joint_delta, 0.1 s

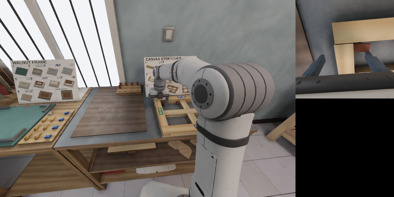R joints -22 15 97 0 68 6, 521 190 34, 0 0 -100, 28 -96 0, 98. Torso joints 255. Base. Camera 9 166 461, 79 15 -60, 18 -98 0

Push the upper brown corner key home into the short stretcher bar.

R502508489500503498500
